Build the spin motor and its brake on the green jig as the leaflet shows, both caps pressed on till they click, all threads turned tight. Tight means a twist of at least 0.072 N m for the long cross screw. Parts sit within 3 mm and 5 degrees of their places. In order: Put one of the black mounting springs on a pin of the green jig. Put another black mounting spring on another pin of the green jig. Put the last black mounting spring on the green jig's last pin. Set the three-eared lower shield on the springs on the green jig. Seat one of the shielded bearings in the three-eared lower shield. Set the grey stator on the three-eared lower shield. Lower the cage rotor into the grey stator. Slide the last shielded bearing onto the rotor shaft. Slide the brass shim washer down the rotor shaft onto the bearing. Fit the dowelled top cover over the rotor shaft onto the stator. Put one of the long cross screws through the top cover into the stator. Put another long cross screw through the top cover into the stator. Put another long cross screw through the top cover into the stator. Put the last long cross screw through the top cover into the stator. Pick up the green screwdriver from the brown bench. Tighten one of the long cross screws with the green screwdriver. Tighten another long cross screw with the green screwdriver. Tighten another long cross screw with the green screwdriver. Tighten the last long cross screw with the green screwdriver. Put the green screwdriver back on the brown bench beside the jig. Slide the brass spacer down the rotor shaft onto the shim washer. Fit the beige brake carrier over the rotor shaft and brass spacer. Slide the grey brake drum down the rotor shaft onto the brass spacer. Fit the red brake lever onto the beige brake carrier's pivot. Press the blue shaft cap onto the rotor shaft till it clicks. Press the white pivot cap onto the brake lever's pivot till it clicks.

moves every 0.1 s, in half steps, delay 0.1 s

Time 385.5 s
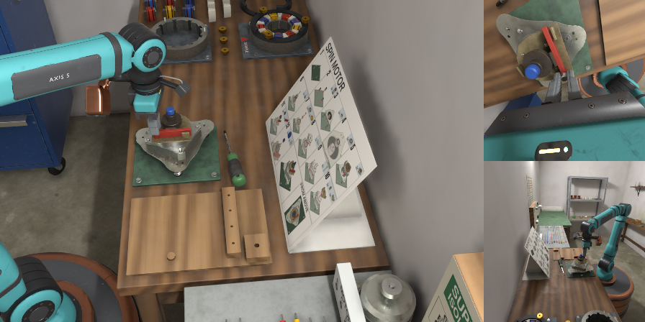C546 R446720488500600500494500400012

hold
R497506499
R497500499498500501510
hold
hold
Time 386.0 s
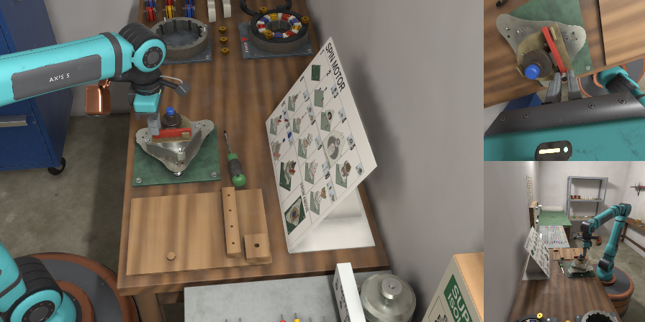C546 R446720488500600500494500400015

R497496499
hold
hold
hold
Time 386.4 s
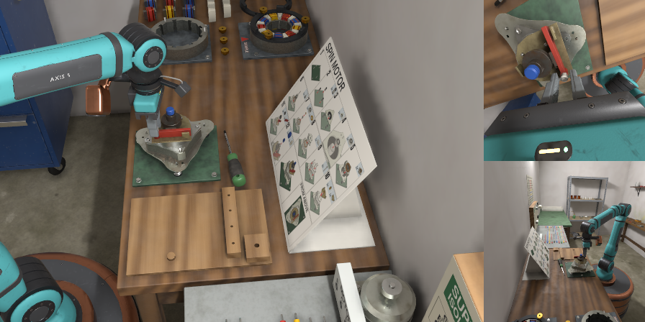C546 R446720488500600500494500400022

R499482498
R499464498502500499524
R499434498
R499412498500500500527
R500414500
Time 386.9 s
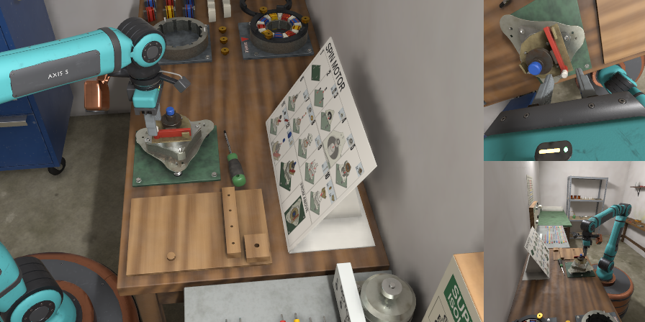C546 R446715488500600500494500400046

R498432501
R498462501
R497482499
hold
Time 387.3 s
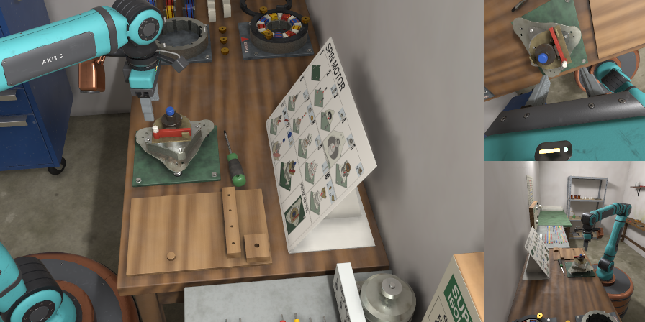C546 R446703488500600500494500400059

hold
hold
hold
hold
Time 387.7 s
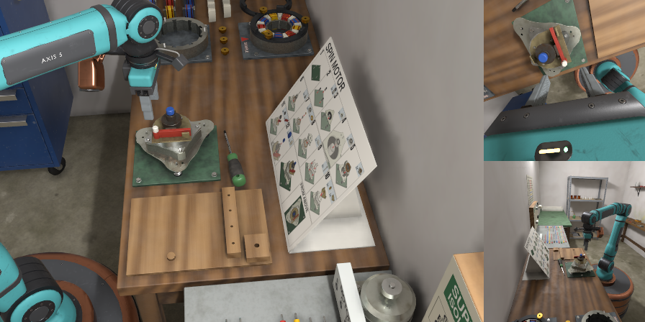C546 R446703488500600500494500400059

hold
hold
hold
hold
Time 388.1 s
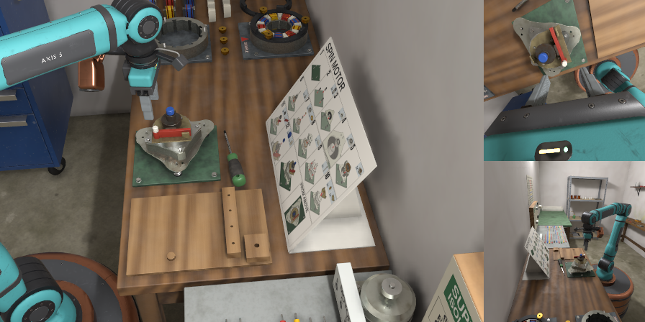C546 R446703488500600500494500400059

done
